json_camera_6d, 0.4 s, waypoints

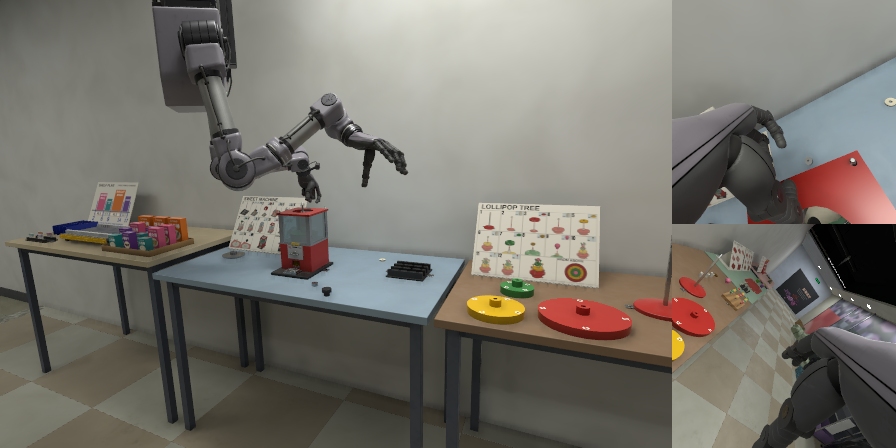R 127 -127 1074, 17 97 -18, 82 -24 -52, 96, tips 15 -12 123, 26 105 124, 5 106 125, -16 106 122, -40 102 103. L -103 -91 1770, 2 100 -2, -33 -1 -95, 25, tips 15 -19 108, 23 -74 110, 5 -44 74, -11 -40 66, -27 -38 59. Base. Camera 524, -4 -98 -20
{"right": {"position": [0.127, -0.127, 1.074], "rotation": [0.547, 0.056, 0.835, 0.819, -0.240, -0.521], "gripper": 0.096, "thumb": [0.015, -0.012, 0.123], "index": [0.026, 0.105, 0.124], "middle": [0.005, 0.106, 0.125], "ring": [-0.016, 0.106, 0.122], "little": [-0.040, 0.102, 0.103]}, "left": {"position": [-0.103, -0.091, 1.770], "rotation": [0.945, -0.028, -0.326, -0.327, -0.008, -0.945], "gripper": 0.025, "thumb": [0.015, -0.019, 0.108], "index": [0.023, -0.074, 0.110], "middle": [0.005, -0.044, 0.074], "ring": [-0.011, -0.040, 0.066], "little": [-0.027, -0.038, 0.059]}, "base": [0.000, 0.000, 0.000]}

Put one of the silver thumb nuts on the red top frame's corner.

{"right": {"position": [0.127, -0.128, 1.074], "rotation": [0.548, 0.057, 0.835, 0.819, -0.241, -0.521], "gripper": 0.096, "thumb": [0.015, -0.012, 0.123], "index": [0.026, 0.105, 0.124], "middle": [0.005, 0.106, 0.125], "ring": [-0.016, 0.106, 0.122], "little": [-0.040, 0.102, 0.103]}, "left": {"position": [-0.101, -0.092, 1.773], "rotation": [0.945, -0.027, -0.326, -0.326, -0.009, -0.945], "gripper": 0.025, "thumb": [0.015, -0.019, 0.108], "index": [0.023, -0.074, 0.110], "middle": [0.005, -0.044, 0.074], "ring": [-0.011, -0.040, 0.066], "little": [-0.027, -0.038, 0.059]}, "base": [0.000, 0.000, 0.000]}
